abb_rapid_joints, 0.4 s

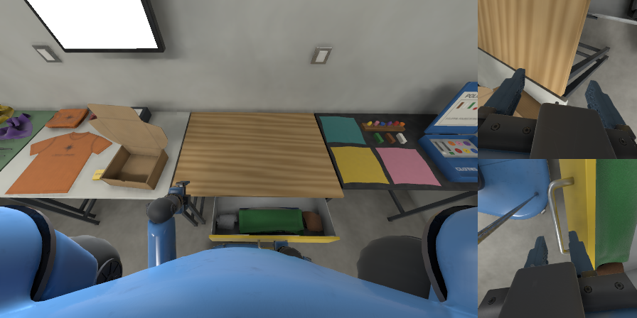R joints -52 -49 127 -9 -72 -36, 159 -171 766, 20 0 -98, 98 0 20, 34. L joints 6 -29 144 3 -81 -96, 366 235 931, 56 0 -83, -83 1 -56, 92. Torso joints 688. Base. Head 0 56. Camera 100 1 1602, 56 0 -83, 0 -100 0
T_ROB_R: MoveAbsJ [-51.6,-48.6,127.3,-9.4,-71.8,-35.9], vmax, fine, tool0;
T_ROB_R: g_MoveTo 33.8;
T_ROB_L: MoveAbsJ [6.3,-28.5,143.7,3.3,-81.3,-96.2], vmax, fine, tool0;
T_ROB_L: g_MoveTo 91.8;
Set_torso [687.5];
Set_base [0.0,0.0,0.0];
Set_head [0.0,56.0];

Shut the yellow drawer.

T_ROB_R: MoveAbsJ [-52.1,-48.5,127.3,-9.4,-71.9,-35.4], vmax, fine, tool0;
T_ROB_L: MoveAbsJ [5.8,-28.5,143.4,3.0,-81.1,-95.8], vmax, fine, tool0;
